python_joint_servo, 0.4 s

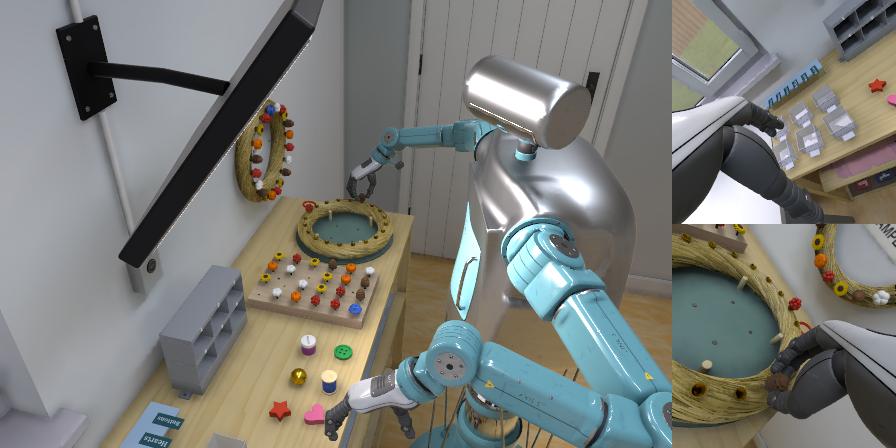R joints -4 68 0 58 108 -48 -60, 370 -641 46, 0 0 -100, 98 20 0, 20, tips 11 29 124, 25 63 125, 8 67 126. L joints -62 65 77 135 76 -69 22, 322 441 273, 0 0 -100, -100 0 0, 96, tips 15 12 123, 21 -106 124, 4 -106 125. Torso joints 382. Base. Camera 333 990 1026, 6 -83 -56, -100 -7 -1
right.servo_j([-0.063, 1.188, -0.002, 1.020, 1.891, -0.836, -1.042])
right.gripper.move(0.020)
right.move_thumb(0.011, 0.029, 0.124)
right.move_index(0.025, 0.063, 0.125)
right.move_middle(0.008, 0.067, 0.126)
left.servo_j([-1.077, 1.131, 1.351, 2.356, 1.330, -1.205, 0.378])
left.gripper.move(0.096)
left.move_thumb(0.015, 0.012, 0.123)
left.move_index(0.021, -0.106, 0.124)
left.move_middle(0.004, -0.106, 0.125)
torso.move(0.382)
base.move(0.000, 0.000, 0.000)

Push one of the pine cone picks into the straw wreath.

right.servo_j([-0.329, 1.293, 0.138, 1.271, 1.896, -0.739, -0.849])
right.gripper.move(0.036)
right.move_thumb(0.015, 0.022, 0.124)
right.move_index(0.024, 0.072, 0.125)
right.move_middle(0.007, 0.072, 0.125)
left.servo_j([-1.078, 1.132, 1.349, 2.354, 1.329, -1.203, 0.379])
